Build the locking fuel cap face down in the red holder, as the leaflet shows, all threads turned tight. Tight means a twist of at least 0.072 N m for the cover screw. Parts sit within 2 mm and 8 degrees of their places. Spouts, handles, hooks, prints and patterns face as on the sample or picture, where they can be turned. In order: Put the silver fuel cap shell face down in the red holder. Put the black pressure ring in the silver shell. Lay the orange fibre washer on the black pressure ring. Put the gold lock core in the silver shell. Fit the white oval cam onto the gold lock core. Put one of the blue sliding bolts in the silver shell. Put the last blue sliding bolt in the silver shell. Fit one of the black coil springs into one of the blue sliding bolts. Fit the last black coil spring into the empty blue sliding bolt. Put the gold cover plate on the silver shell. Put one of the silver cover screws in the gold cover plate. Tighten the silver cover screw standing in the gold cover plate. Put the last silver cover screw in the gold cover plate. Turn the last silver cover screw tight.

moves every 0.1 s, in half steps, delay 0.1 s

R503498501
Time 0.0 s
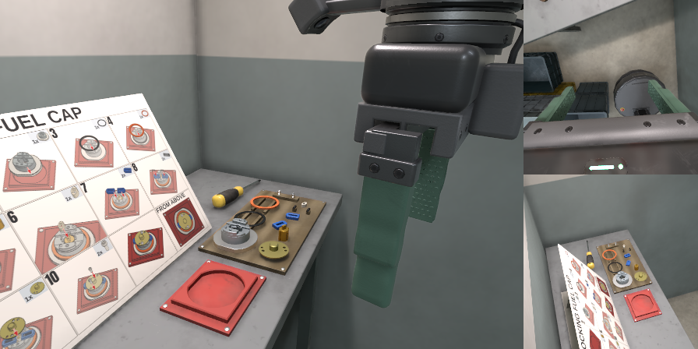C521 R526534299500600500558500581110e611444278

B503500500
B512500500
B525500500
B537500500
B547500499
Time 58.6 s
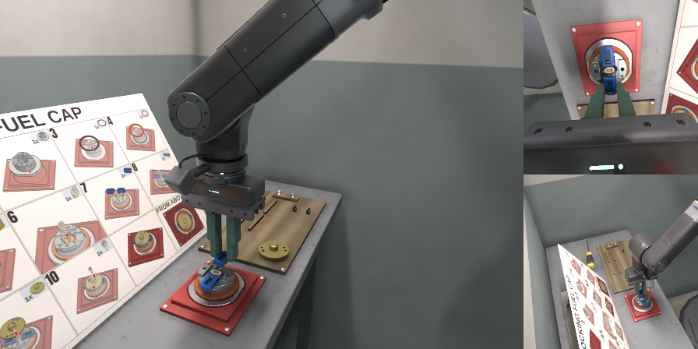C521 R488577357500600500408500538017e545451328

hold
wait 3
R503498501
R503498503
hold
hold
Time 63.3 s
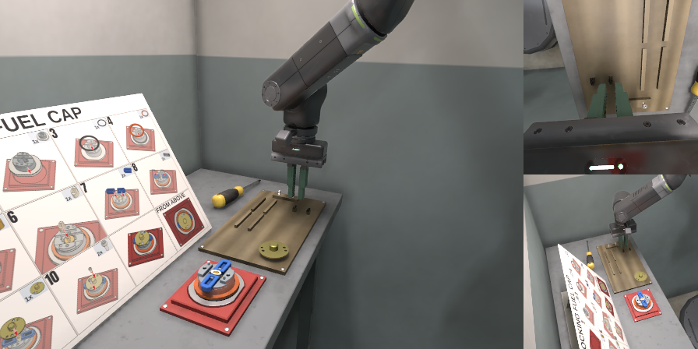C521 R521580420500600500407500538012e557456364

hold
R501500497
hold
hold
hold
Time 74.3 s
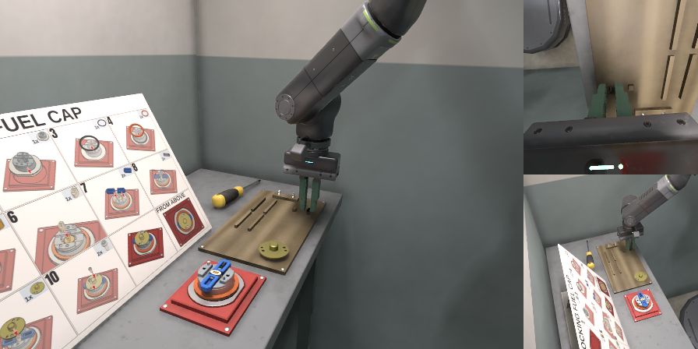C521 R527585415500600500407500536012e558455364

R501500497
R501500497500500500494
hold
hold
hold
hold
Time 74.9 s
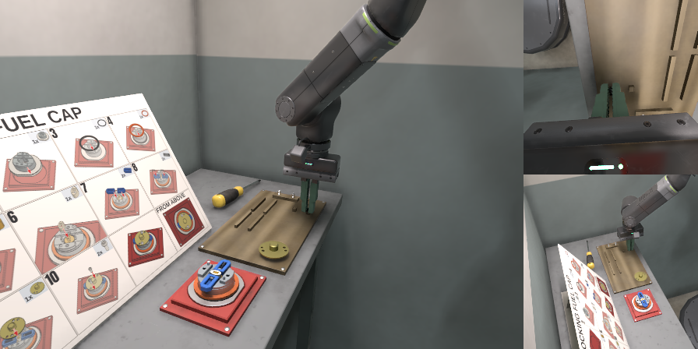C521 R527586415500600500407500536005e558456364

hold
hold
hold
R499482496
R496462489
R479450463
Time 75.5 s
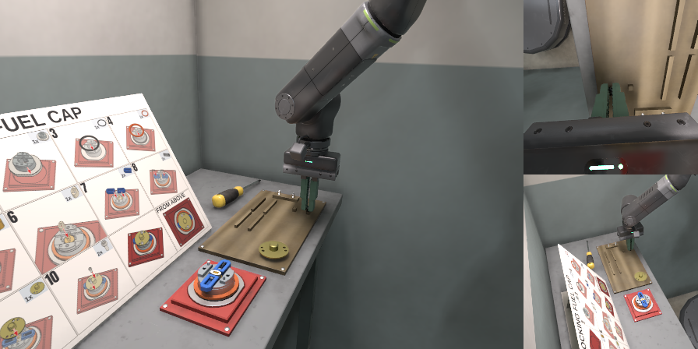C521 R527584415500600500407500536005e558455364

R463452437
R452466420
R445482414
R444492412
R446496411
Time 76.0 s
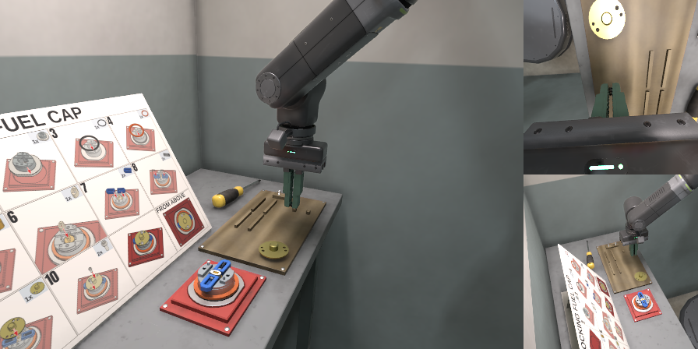C521 R515575396500600500407500536005e558448350

R446498411
R445500410
R445500410
R446500411
R446498411
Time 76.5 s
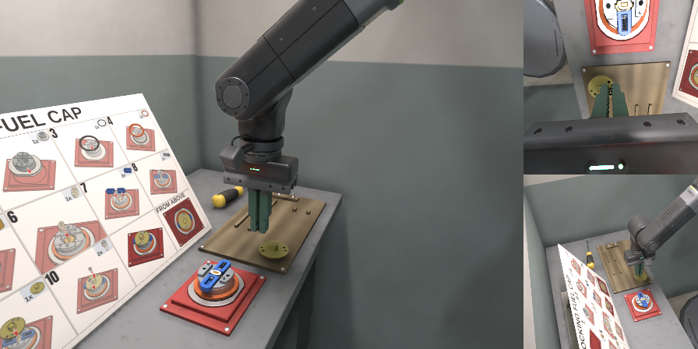C521 R500575371500600500407500536005e551447336

R444500412
R445502414
R452506420
R467514442
R481520469
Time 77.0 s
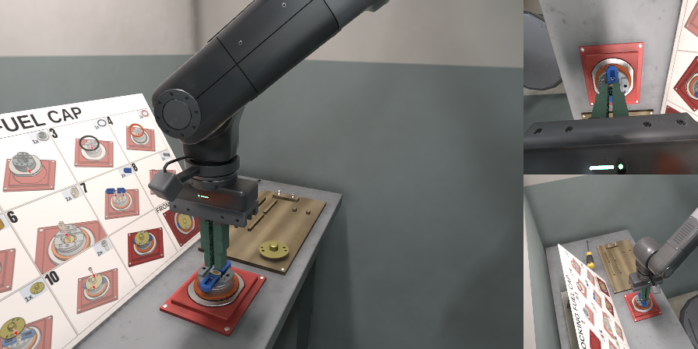C521 R485576348500600500407500536005e545450324

R493514488
hold
hold
hold
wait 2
R503498501
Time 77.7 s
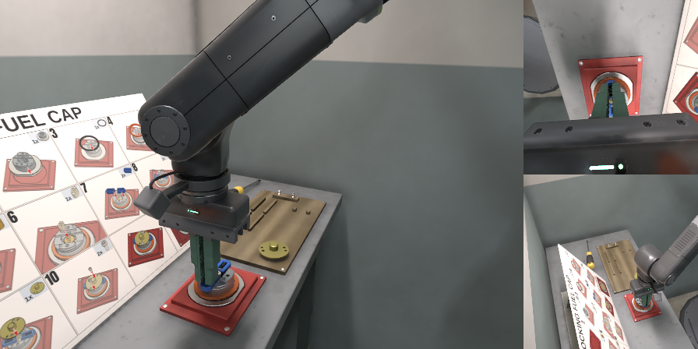C521 R483579345500600500407500536005e542452322

R503498503
hold
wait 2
R502502499501502502500
R501506497501504502500
R499506498500502500500
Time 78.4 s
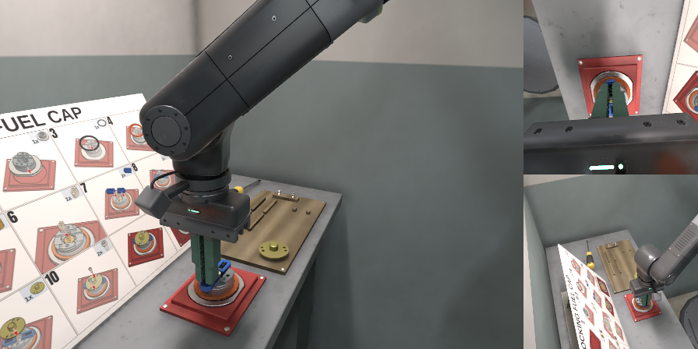C521 R483579346500600500407500537005e542452322

R500504500
R503502501
hold
hold
R503494501
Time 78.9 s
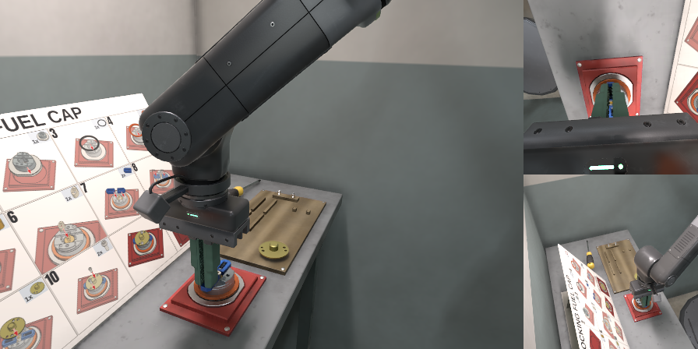C521 R483580345500600500407500538005e541453322

R503490501
R502490499
hold
hold
hold
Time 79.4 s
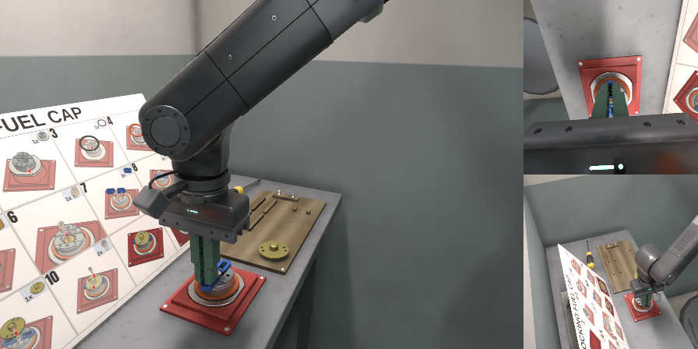C521 R483579345500600500407500538005e542452321

R503502501
R503506501
R503506501
R503504501
R503502501
hold
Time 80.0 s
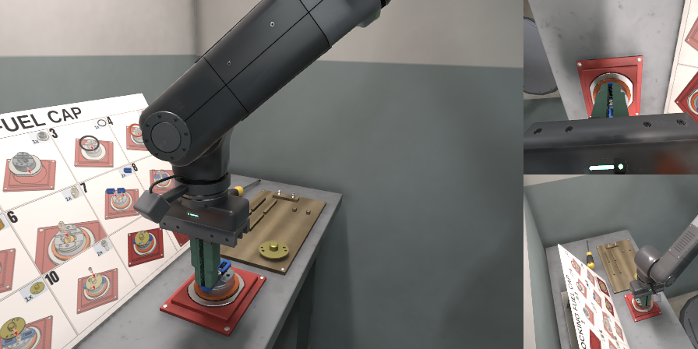C521 R483580345500600500407500538005e541453322

hold
R502502499500500500504
hold
R503498501
R503492501
R502490499500500500492
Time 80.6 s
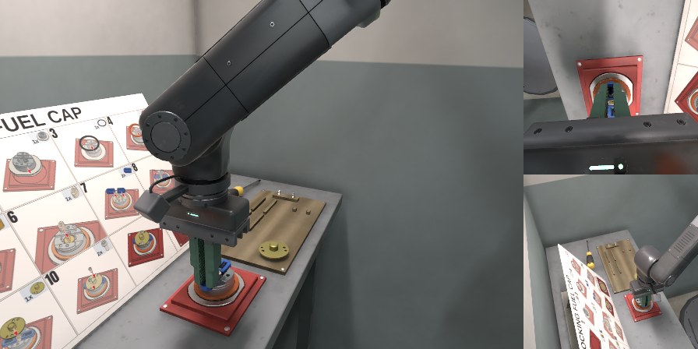C521 R483580346500600500407500538008e541453322

hold
hold
R503498501
hold
hold
R502502499
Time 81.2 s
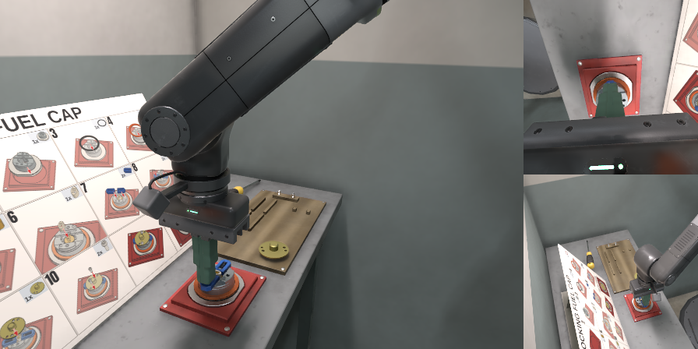C521 R483579345500600500407500538000e542452322

R502506499
R503512501
R503518501
R504520500
hold
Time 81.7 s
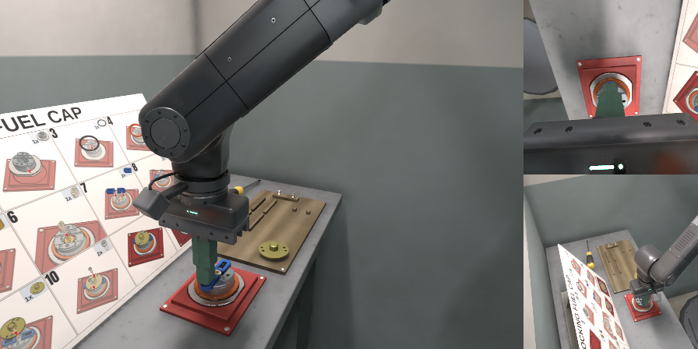C521 R483579345499600500407499537000e541453322

hold
hold
hold
R506524504
R506528504
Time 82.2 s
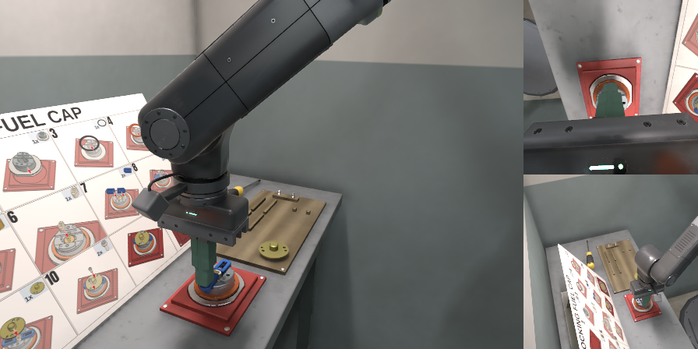C521 R483579345499600500407499537000e541453322

hold
hold
R507534506
R507538506
hold
hold
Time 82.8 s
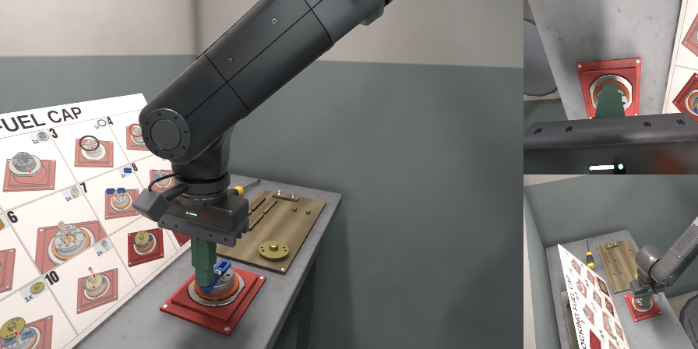C521 R482579345498600500407498537000e541453322

R507532506
R507524506
R507518506
R507512506
R507506506
R506502504
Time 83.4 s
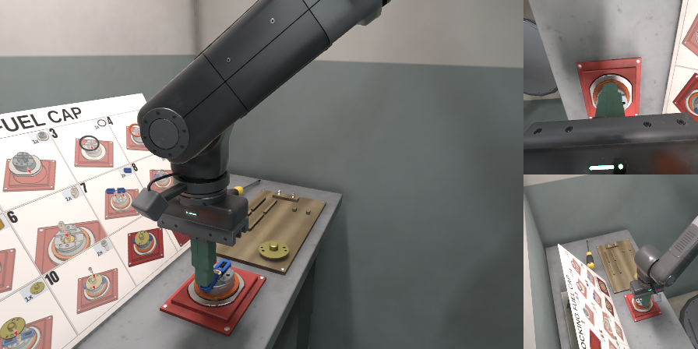C521 R483579345499600500407499537000e541453322

R506500504
R505498502
R504498500
R502496499
R502494499
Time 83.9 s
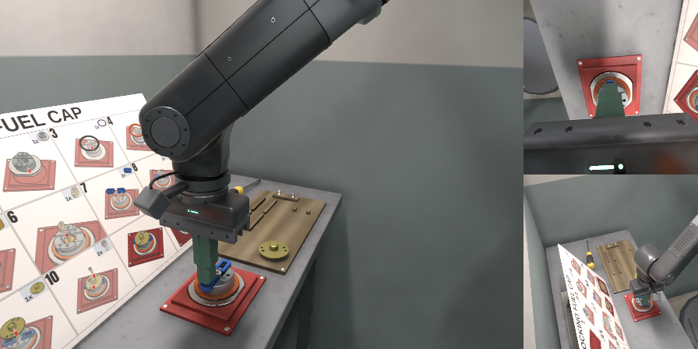C521 R483579346500600500407500538000e542452322

R502492499
R503494501
R503494501
R503490501
R502486499500500500514
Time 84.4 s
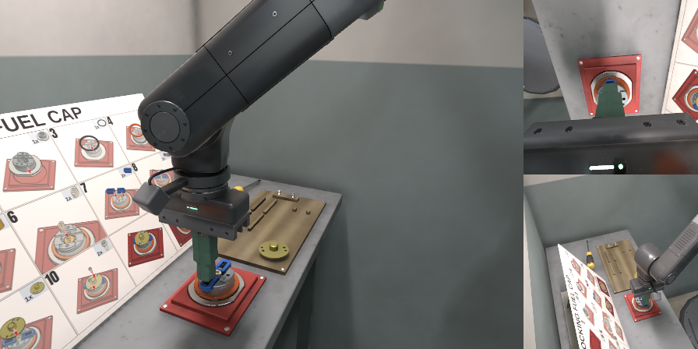C521 R483578345500600500407500538000e543452322

R502484499
R502484499
R503490501
hold
hold
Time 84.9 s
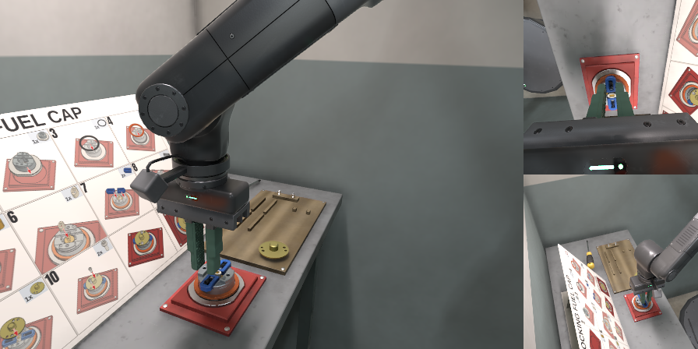C521 R483574345500600500407500538014e544450321

hold
R502508499
R502518499
R502520499500500500497
R502518499
R502516499
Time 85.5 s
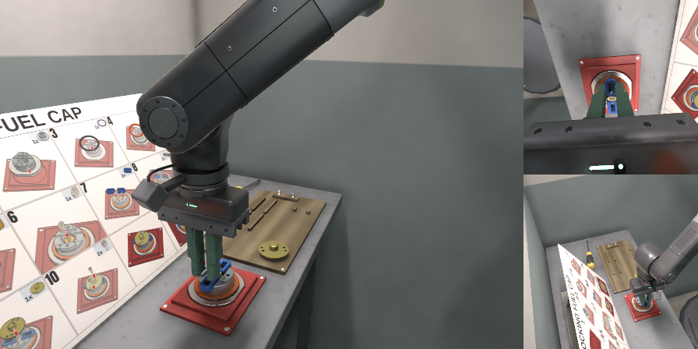C521 R483577345500600500407500538014e543452321

R502512499
hold
hold
R503500501501500502495
hold
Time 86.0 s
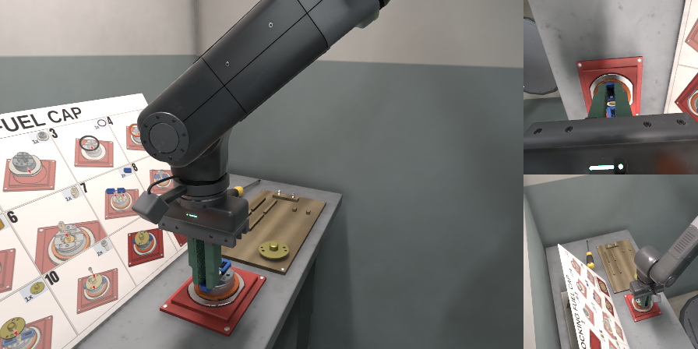C521 R483580345500600500407500538011e541453321

hold
hold
R503500501
R503500503500500500505
hold
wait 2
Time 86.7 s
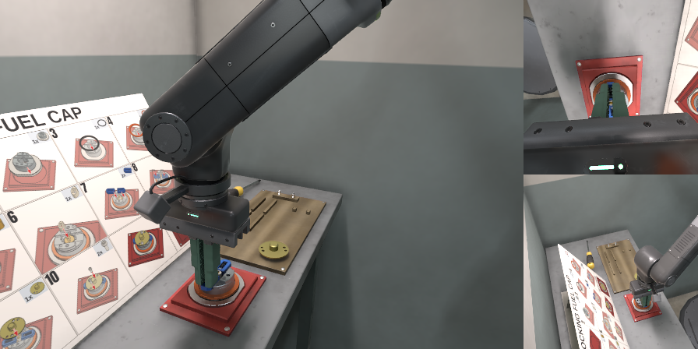C521 R483580346500600500407500538005e541453322

hold
hold
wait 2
R503498501500500500496
hold
hold
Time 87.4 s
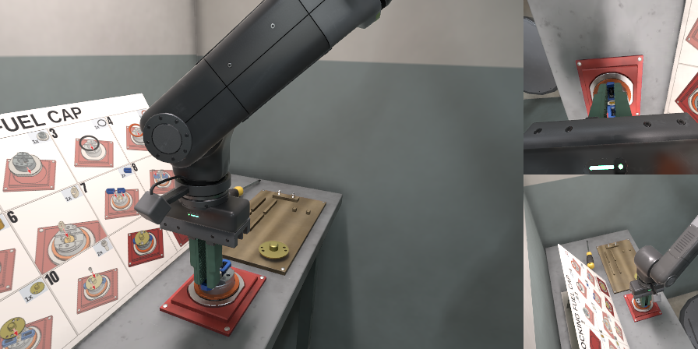C521 R483580346500600500407500538009e541453322

R502498499
hold
R503498501
R503498503500500500510
R503498503500500500504
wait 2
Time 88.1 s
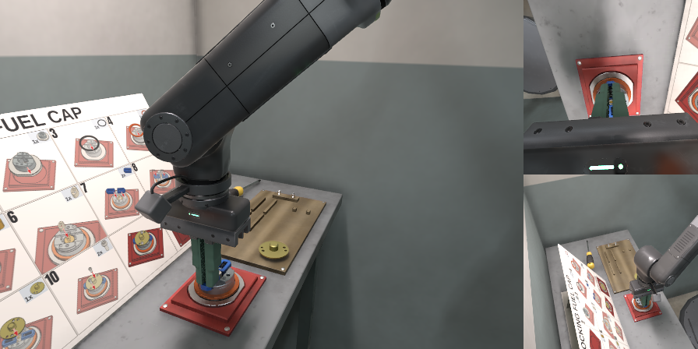C521 R483580346500600500407500538005e541453322

hold
hold
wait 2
R502494499
R502488499498500501492
hold
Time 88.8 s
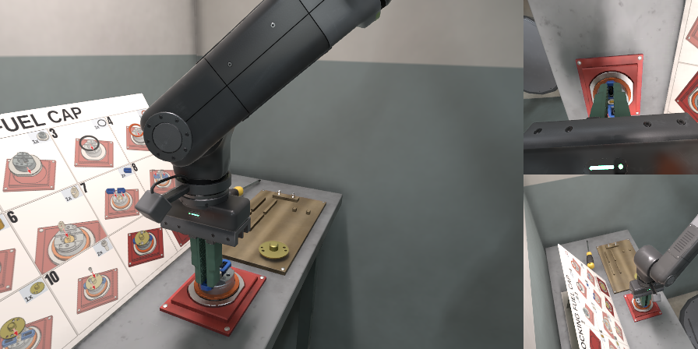C521 R483580346500600500407500538008e541453322

hold
hold
hold
R503504501
R503510501
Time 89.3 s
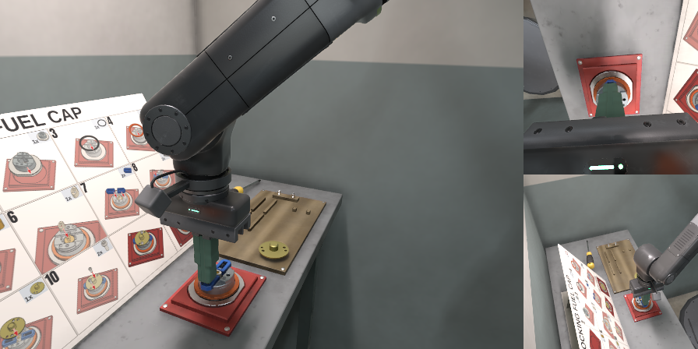C521 R483579346500600500407500538000e542452322

R502512499
R502512499
hold
hold
R502504499
